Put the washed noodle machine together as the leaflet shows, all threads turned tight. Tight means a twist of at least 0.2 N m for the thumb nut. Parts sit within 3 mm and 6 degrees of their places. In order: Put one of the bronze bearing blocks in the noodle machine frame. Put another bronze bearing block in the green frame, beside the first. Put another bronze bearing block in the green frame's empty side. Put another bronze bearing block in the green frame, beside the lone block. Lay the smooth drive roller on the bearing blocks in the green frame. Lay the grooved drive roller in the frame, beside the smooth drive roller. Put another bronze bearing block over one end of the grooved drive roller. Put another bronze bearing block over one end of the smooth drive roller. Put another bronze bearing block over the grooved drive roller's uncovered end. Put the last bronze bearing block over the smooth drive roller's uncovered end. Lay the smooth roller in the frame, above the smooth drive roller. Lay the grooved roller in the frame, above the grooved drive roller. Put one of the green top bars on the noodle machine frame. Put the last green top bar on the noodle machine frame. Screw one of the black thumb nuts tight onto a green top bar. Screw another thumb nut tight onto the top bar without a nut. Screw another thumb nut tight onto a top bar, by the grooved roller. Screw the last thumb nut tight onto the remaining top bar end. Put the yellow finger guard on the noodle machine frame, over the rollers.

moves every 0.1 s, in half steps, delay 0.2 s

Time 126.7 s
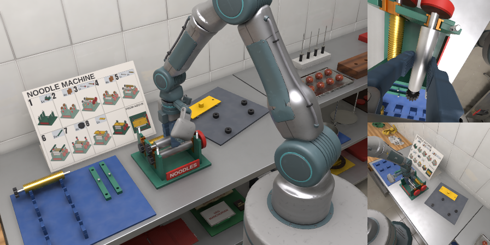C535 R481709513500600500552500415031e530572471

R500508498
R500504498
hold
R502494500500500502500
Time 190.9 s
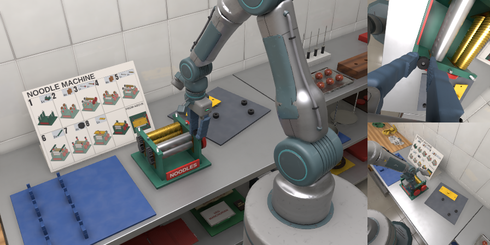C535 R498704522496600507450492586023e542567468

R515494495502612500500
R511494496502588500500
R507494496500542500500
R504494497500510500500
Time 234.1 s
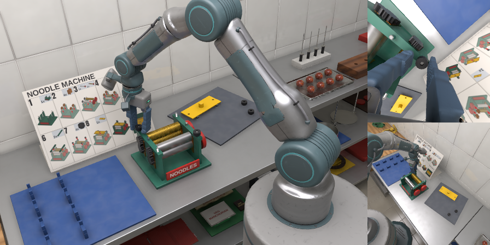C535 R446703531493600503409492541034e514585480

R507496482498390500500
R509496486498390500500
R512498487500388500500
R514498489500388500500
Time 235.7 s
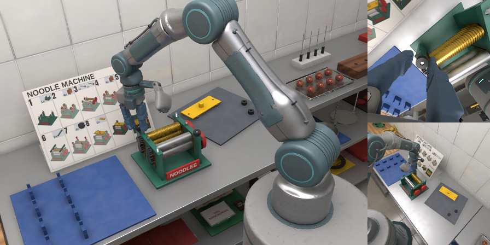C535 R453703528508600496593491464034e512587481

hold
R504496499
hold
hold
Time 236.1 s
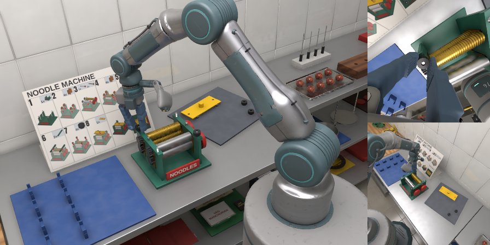C535 R453703528509600496595491469024e512588481

hold
R501496496500544500500
R498496490502590500500
R496496491502606500500
R494496491500606500500
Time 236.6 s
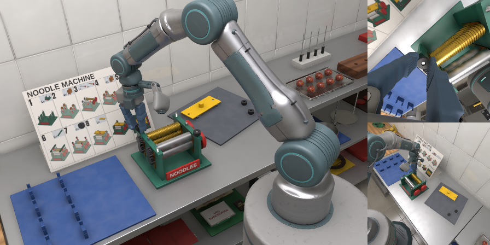C535 R452703528508600495585491449023e512588481

R493496493498608502500
R491496494498608502500
R491496498500608500500
R490496500500608500500
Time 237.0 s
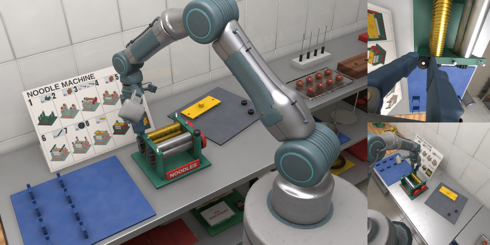C535 R450703526502600491522491403023e512587482

R490496502500608500500
R491496504500606502500
R493496505500606502500
R493496507500608500500
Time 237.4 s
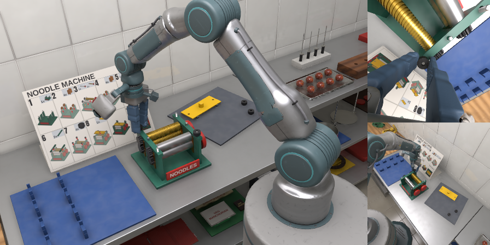C535 R448703527496600492445491417023e513587482

R496496509500608500500
R498496511502606502500
R500496512502606502500
R502496512502608500500
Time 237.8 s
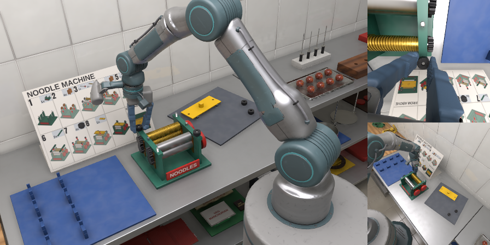C535 R446703529492600497404492473023e514586481

R506496511500608500500
R508496511500604500500
R508494509502592500500
R509494506502582500500
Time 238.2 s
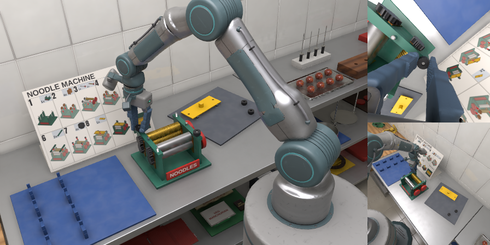C535 R447703531493600503414492550023e514585480

R509496504502576500500
R509496502500572500500
R506496501500546500500
R504496501502518500500
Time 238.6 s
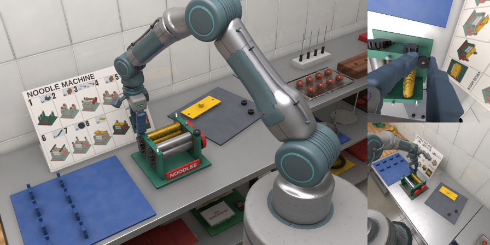C535 R449703533497600508465492593025e514585479

R502496500
R502496500500502502500
R502496500500502502500
hold
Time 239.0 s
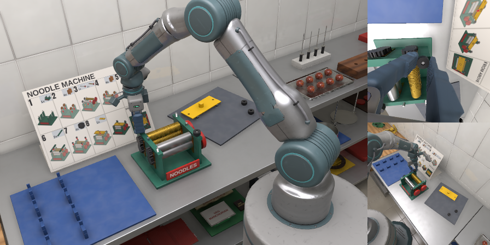C535 R449703533499600508478492597025e513585479

R502496500500502500510
hold
hold
hold
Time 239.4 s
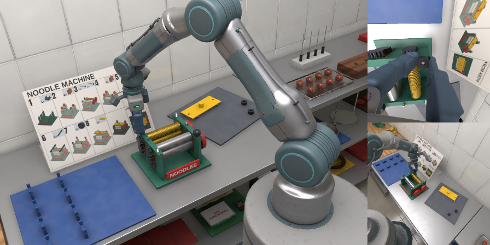C535 R449703533498600508479492597029e513585479

hold
hold
R504480501500498500500
R505462503500496500500
R509458504500494500500
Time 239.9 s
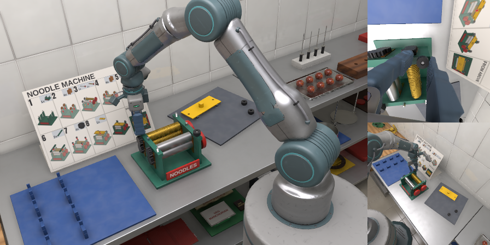C535 R449703533498600508479492598035e513585479

R516468507500490500500
R532474516500482498500
R552476524499472496500
R579484539499458496500
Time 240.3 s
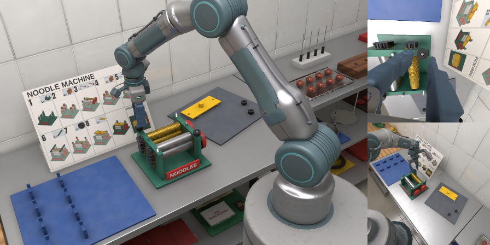C535 R451695535498600508473492596035e517582478

R600494552499446496500
R611504555499438496500
R611512555499432494500
R609518554499428494500
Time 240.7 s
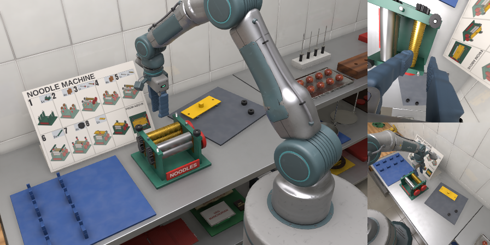C535 R466693542499600507447493584035e525579480

R609522554499428494500
R609524554499426496500
R607526554499424496500
R607528554499424494500
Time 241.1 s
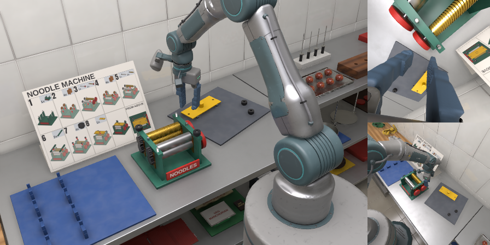C535 R492698556499600505408497540035e535578487

R604530553499424494500
R604532553499424496500
R604534553499426496500
R604538551499430496500
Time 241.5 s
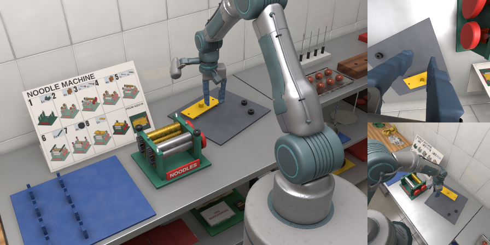C535 R515705569499600503401499484035e543580495

R600540552498432498500
R598542550498436498500
R593544547500444498500
R576542536500456498500
